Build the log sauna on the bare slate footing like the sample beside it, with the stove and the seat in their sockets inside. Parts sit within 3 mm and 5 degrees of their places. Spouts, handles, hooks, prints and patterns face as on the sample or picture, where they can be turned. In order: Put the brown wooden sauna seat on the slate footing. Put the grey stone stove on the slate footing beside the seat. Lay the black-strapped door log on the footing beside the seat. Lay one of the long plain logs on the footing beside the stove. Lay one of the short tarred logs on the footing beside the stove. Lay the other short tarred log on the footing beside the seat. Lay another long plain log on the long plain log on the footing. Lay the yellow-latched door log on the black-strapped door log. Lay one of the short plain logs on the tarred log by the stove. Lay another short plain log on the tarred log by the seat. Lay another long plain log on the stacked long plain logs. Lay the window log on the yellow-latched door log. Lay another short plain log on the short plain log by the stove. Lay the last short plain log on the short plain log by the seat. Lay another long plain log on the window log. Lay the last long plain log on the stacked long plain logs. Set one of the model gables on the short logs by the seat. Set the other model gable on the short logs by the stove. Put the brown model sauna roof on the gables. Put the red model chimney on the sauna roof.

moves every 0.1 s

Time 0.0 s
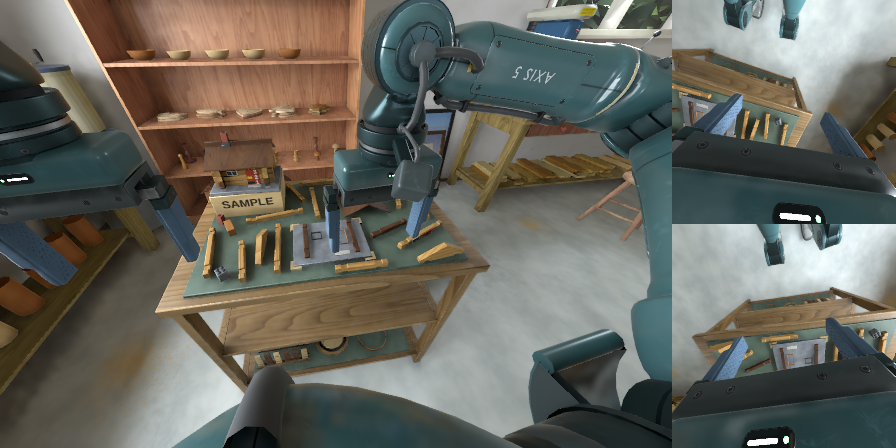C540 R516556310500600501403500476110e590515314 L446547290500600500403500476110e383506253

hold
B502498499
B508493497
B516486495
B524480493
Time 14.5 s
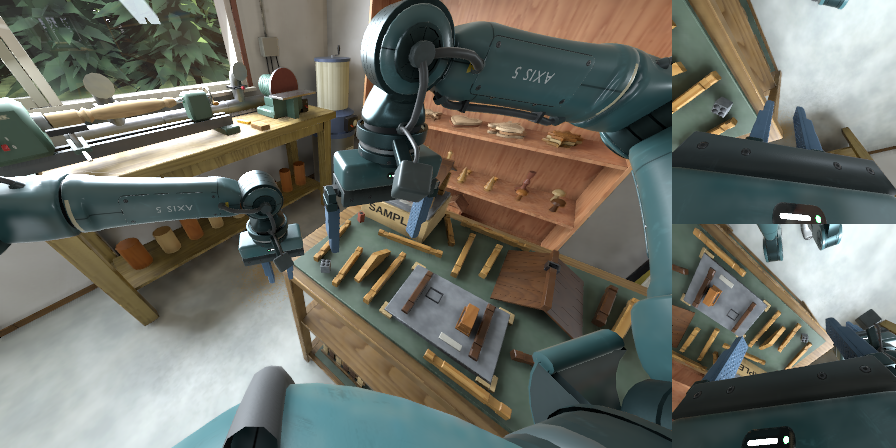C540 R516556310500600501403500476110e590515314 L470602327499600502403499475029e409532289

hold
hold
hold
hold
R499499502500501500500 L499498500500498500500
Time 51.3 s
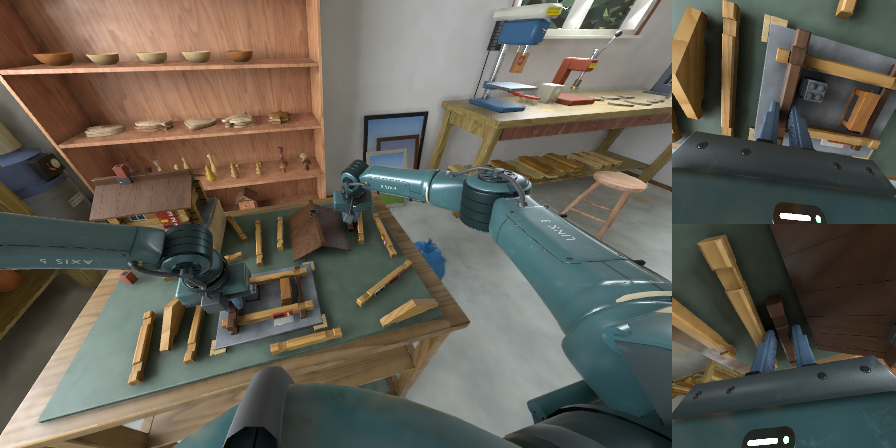C540 R515617400498594535400499497023e564550325 L445613316495598517597501523014e392522275

R500503500500500500487 L500506500
L500504500e504499503
L500503500500500500510
L500501500500500500509
hold
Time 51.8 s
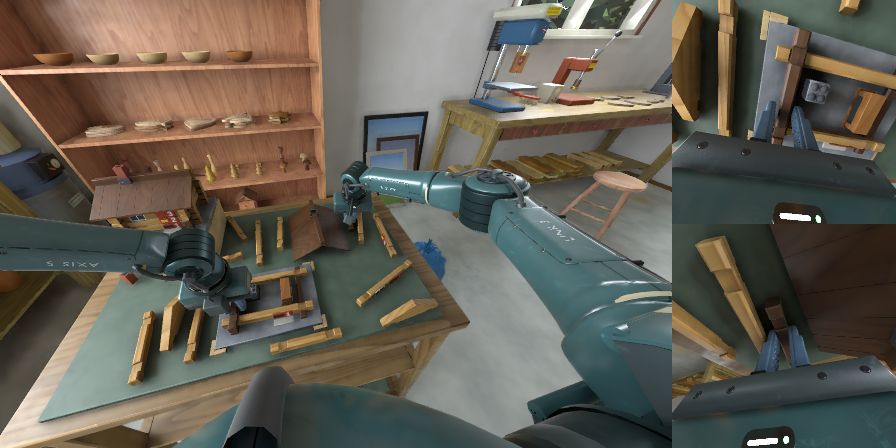C540 R515618400498594535400499497014e564551325 L445615316495598517597501523023e392523276

R500500500500500500495
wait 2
R500496500 L500497500
R499492498 L500493501500499500500
R496484492 L500488504
R493478485500499500500 L500484507500499500504
R489472475500497499500e514479499 L499484513
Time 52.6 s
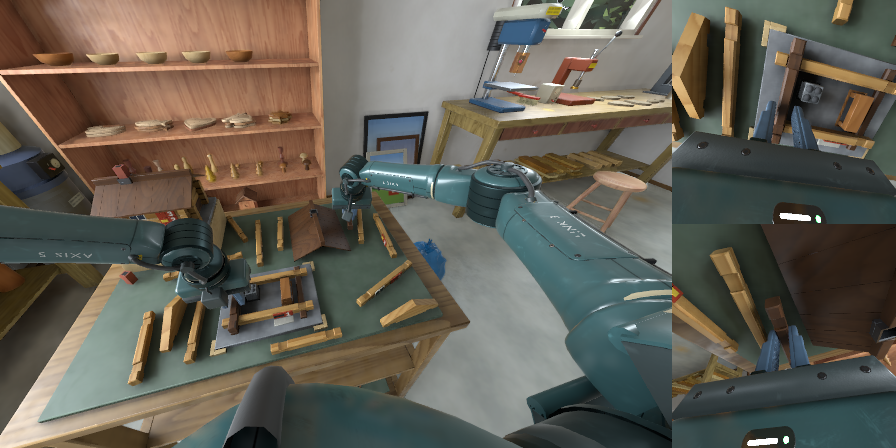C540 R513611396498594535400499496014e567547325 L445610318495598517597501524025e392520275

R485471466500497499500 L499485519
R482475459500497500500 L499489526500499500500
R480482454500497500500 L498493533
R480490453499497500500 L498496538
R480497454499496500500 L497498541500499500500
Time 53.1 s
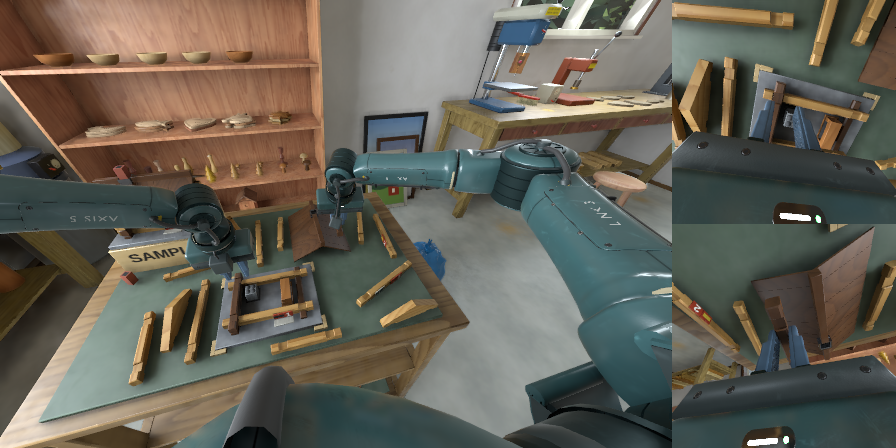C540 R503600374496593536400500490014e573539325 L444605333495599516597501526027e397521279

R479500453500496500500 L498500543
R479500453500497500500 L498500543500499500500
R479500454499497500500 L498500543
R479501454499497500500 L497502543501499500500
R480502454500497500500 L498504539
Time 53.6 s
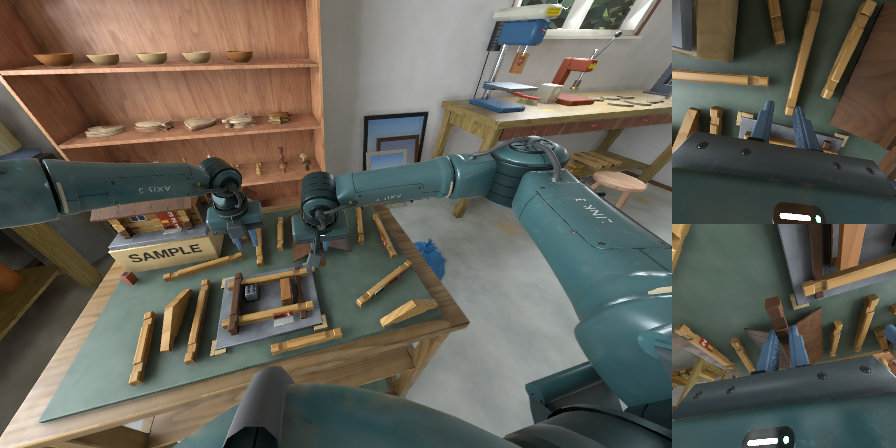C540 R491600348494593535401500484014e568538326 L443605357495599515596501527027e408528289

R480504454500496500500 L498507535501499500500
R483508460499496500500 L498510528
R486512467499497500500 L498512523
R490515477500498500500 L499512516
R494515486 L500511510
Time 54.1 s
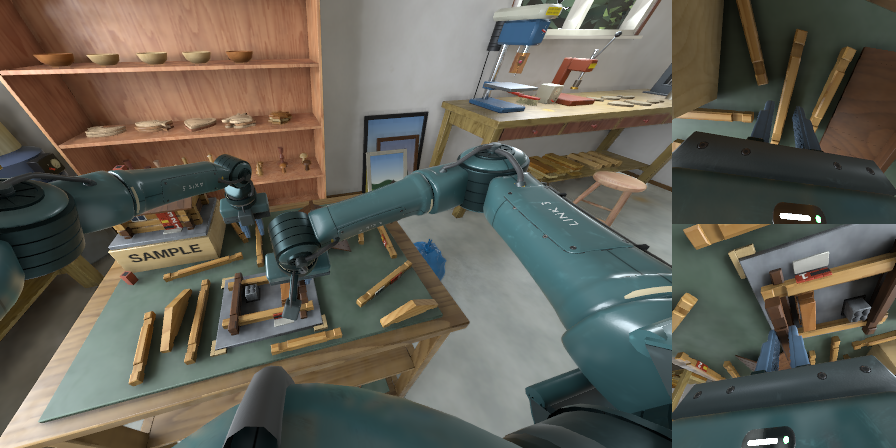C540 R483606328493593535402501478014e558541327 L442611372495599515596501528027e421538295

R497512493 L500509505
R499507499 L500506501
R500504500 L500503500
L500501500500499500500
hold
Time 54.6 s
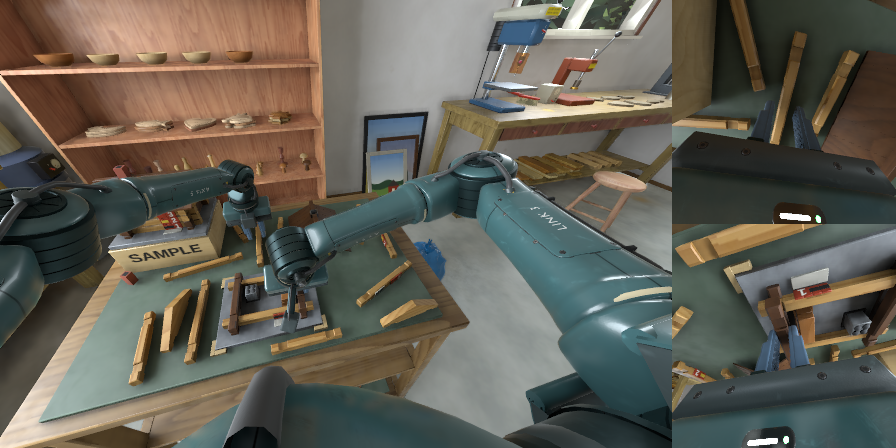C540 R482609326493593535403501478014e556544327 L442614373495599516596501529027e423540296

hold
hold
R500501500 L500503500
R500503500500499500500 L499506500
R499506500 L499510500
R500507501 L500512500
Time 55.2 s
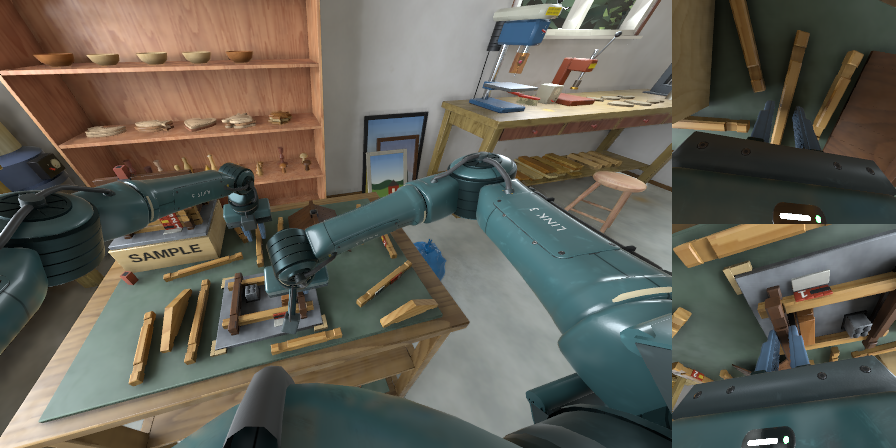C540 R482611326492593535403501477014e556544326 L442616373495599516596501529027e423542296

R500507500 L501512500
R500506500 L500509500
R500504500 L500506500
R500502500 L500503500
R500501500 L500501500
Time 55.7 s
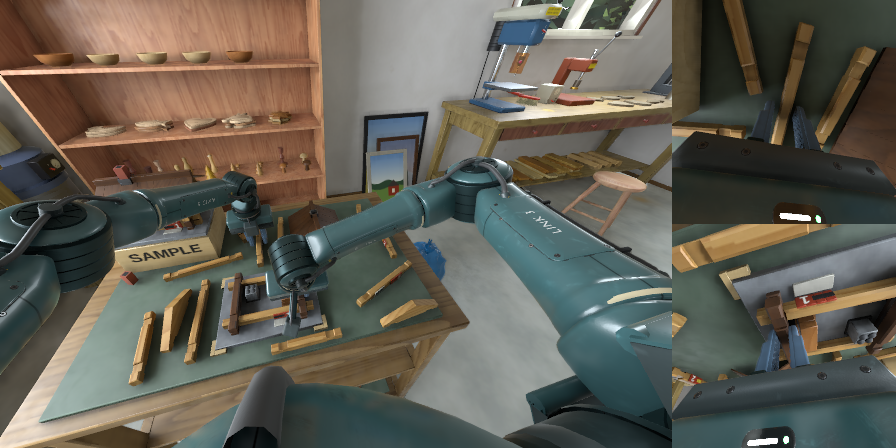C540 R482614327492593535403501477014e556546326 L442621373495599516596501529027e424545296

R500501500500500500510 L499500500500500500482
R500500500500500500506
hold
L500500500
hold
hold
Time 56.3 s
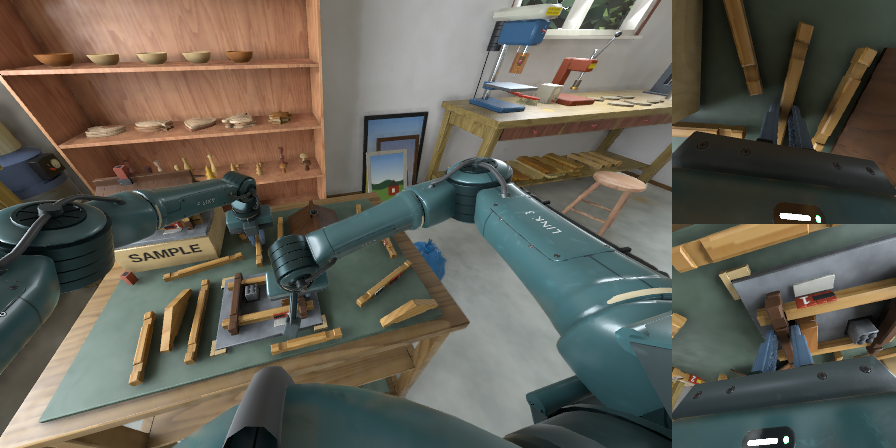C540 R482614327492593535403501477020e556546326 L442621373495599516596501529014e424545296

R500498500
R500495500499501500500
R500489500499505500500
R501485501499509500507e497488501
R503484502499512500500e496489500 Le500499500
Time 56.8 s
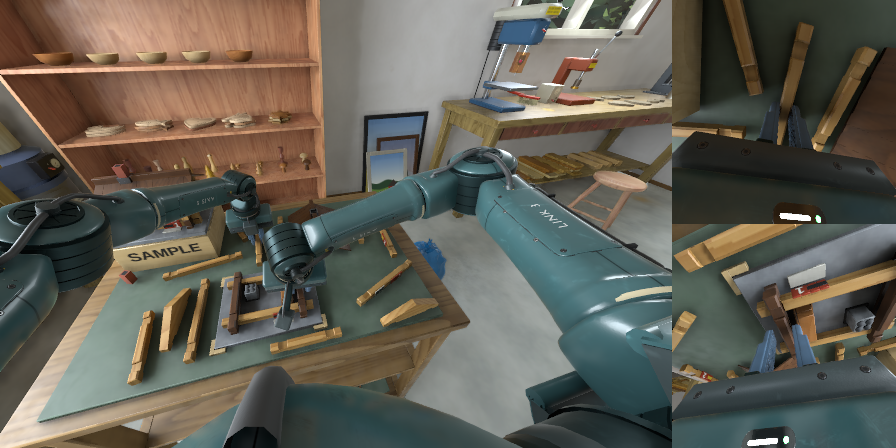C540 R482607327495594534401500486027e556542327 L442619373495599516596501529014e424544296

R506485504498516499500
R508489507498518500500
R510494510498518500500
R511497510498516500500
R510499509499514500500
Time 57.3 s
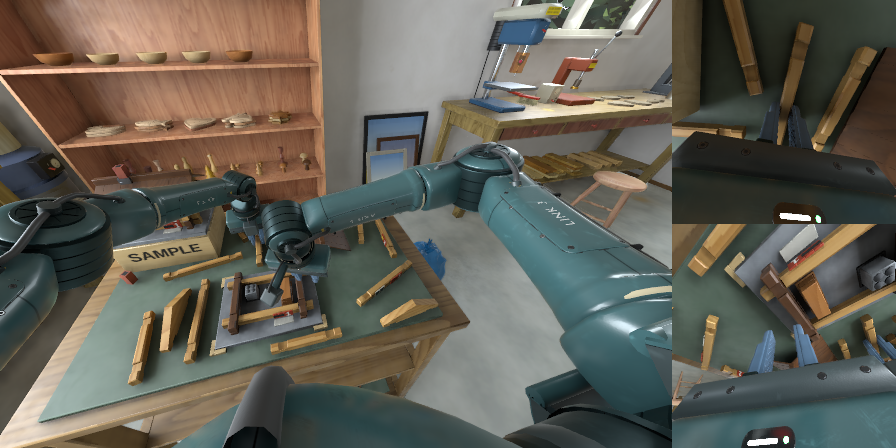C540 R487603331506595531402500518027e557541327 L442620373495599516596501529014e424544296

R507501507499510500500
R505501504499506500500
R503500502500503500500
hold
hold
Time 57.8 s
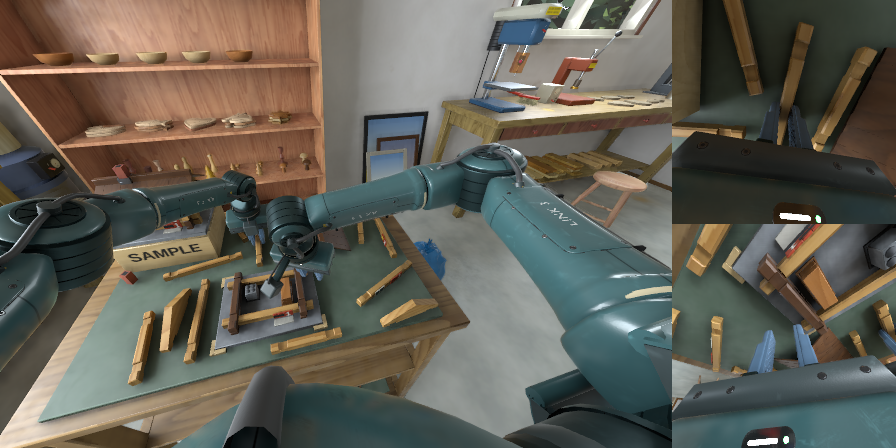C540 R489604332508595529404500526027e558541327 L442620373495599516596501529014e424544296

R501498501500502500500 L501499499500502500500
R503496503499506500500 L501497498500504500500
R506495505499510500500 L501493496500506500500
R508496507499514501500 L502491495500507500500
R510498510498517501500 L504489494500509500500
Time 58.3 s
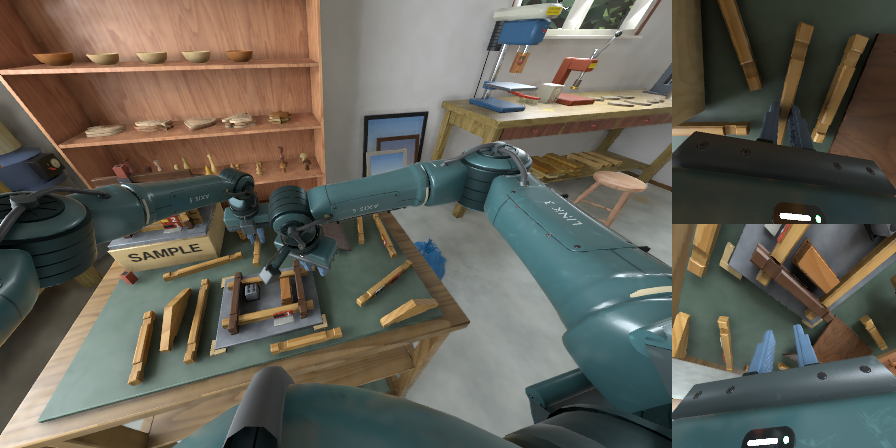C540 R492602335512596526410500543027e559541327 L443617371496599516598501519014e421541295

R513500512498518501500 L504488493500511500500
R513501512498518501500 L504486492500512500500
R513500512499518501500 L505485490499513500500
R513500512499518501500 L505486489499513500500
R513500512499518501500 L505488489500513500500
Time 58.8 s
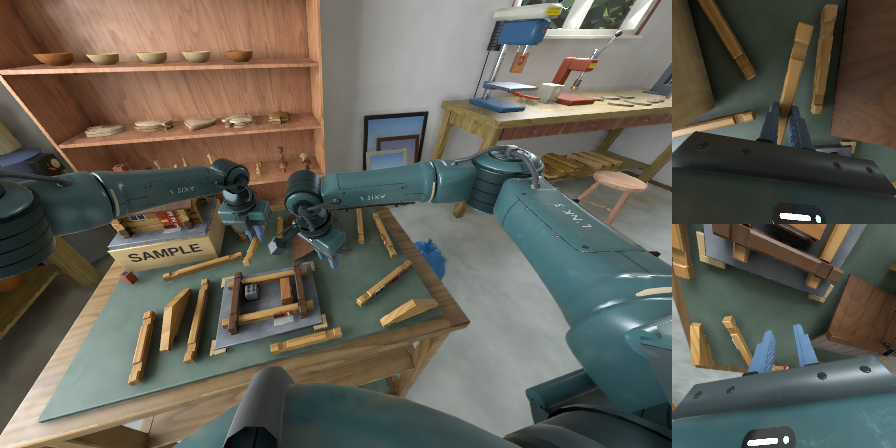C540 R499602342517597517431500572027e564542326 L445609366500599517600501495014e415535293

R512500512499518502500 L505490490500513500500
R512500512499518502500 L505492490500512500500
R513500512499518502500 L505495490499512500500
R512500512499518502500 L505497490499513500500
R512501512499518501500 L505499489500513499500
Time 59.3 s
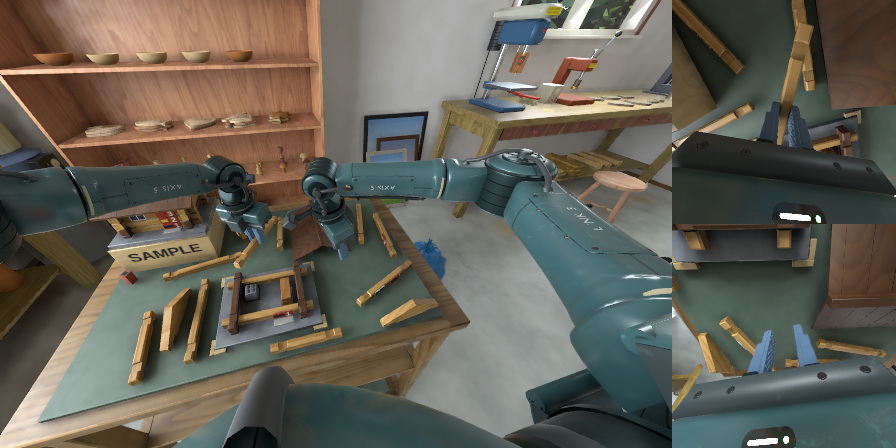C540 R506602348518598509460499592027e568543325 L448606360504599516596501471014e410533290

R512501512499518501500 L505499489500512499500e493496496
R512500512499518502500 L505500490500513500500e495494496
R513500512500518502500 L505500490500513500500e495497497
R512500512500518502500 L505500489500513500500e494500497
R511500513500518502500 L505500489500513500500
